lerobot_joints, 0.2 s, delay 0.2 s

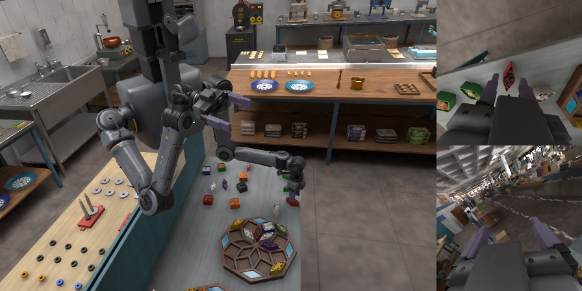R joints 56 1 -34 130 -2 -95 45, 502 -1 776, 95 30 -8, 27 -93 -26, 94. L joints -2 -2 39 92 -16 -90 -8, 342 466 63, 0 0 -100, 26 -97 0, 45. Torso joints 602. Base. Camera 1066 -426 1143, -71 44 -55, 57 81 -8
{"right_j1.pos": 55.5, "right_j2.pos": 1.1, "right_j3.pos": -34.0, "right_j4.pos": 130.0, "right_j5.pos": -1.5, "right_j6.pos": -95.2, "right_j7.pos": 45.0, "right_grip.pos": 100, "left_j1.pos": -2.1, "left_j2.pos": -1.6, "left_j3.pos": 39.2, "left_j4.pos": 92.3, "left_j5.pos": -16.1, "left_j6.pos": -89.7, "left_j7.pos": -8.1, "left_grip.pos": 48, "t1.pos": 602.5, "forward.pos": 0.0, "left.pos": 0.0, "turn_left.pos": 0.0}

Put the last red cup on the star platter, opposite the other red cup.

{"right_j1.pos": 55.5, "right_j2.pos": 1.1, "right_j3.pos": -34.0, "right_j4.pos": 130.0, "right_j5.pos": -1.5, "right_j6.pos": -95.2, "right_j7.pos": 45.0, "right_grip.pos": 100, "left_j1.pos": -2.2, "left_j2.pos": -0.9, "left_j3.pos": 38.4, "left_j4.pos": 89.9, "left_j5.pos": -15.6, "left_j6.pos": -87.5, "left_j7.pos": -7.7, "left_grip.pos": 48, "t1.pos": 602.5, "forward.pos": 0.0, "left.pos": 0.0, "turn_left.pos": 0.0}
